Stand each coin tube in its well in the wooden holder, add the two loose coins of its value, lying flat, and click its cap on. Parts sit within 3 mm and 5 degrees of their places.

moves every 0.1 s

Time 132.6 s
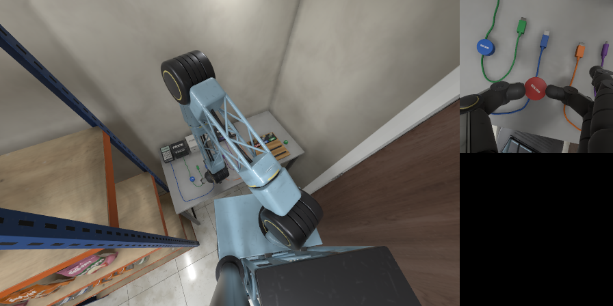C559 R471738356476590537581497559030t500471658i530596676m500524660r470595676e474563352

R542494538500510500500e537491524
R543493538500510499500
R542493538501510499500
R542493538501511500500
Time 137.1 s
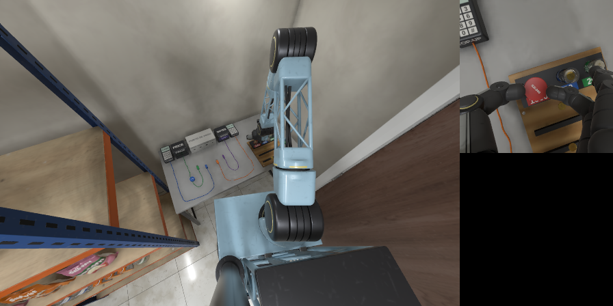C559 R552734428499590544600497509031t500471657i530595676m500525659r470595676e547559377

R500499499t500499500m500500501
R500497499m500501500
R500496499t500498499i500501500r500499500
R499494499t500498500i500502499m500502500r500501499
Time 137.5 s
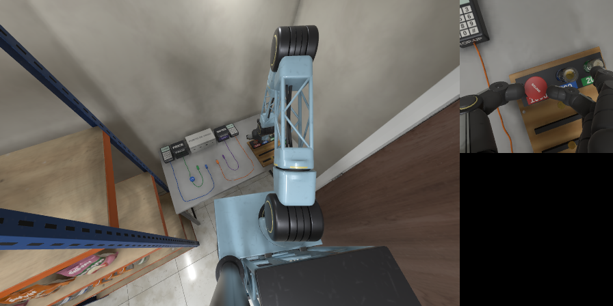C559 R552732428499590544600497509033t500470657i530596676m500526659r470595676e547557375

R494491496t500497501i500514493m500504501r500515492e489492495
R487489492i500517490m500504501r500520489e481489493
R474492484i500516490m500504501r500519488e470491493
R463497476i500515489r500513490e462495493
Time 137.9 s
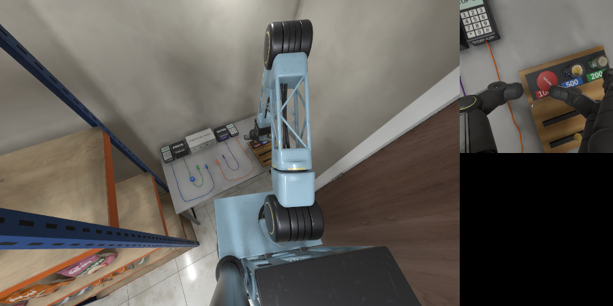C559 R545729423498590544600497509039t500468658i530613666m500530660r470615665e541554373

R455503471500499499500i500512491r500510492e455500495
R452506469500497499500i500509493r500508494e453504495
R452508468500496500500e453506495
R452509468500496500500i500502498e454507493
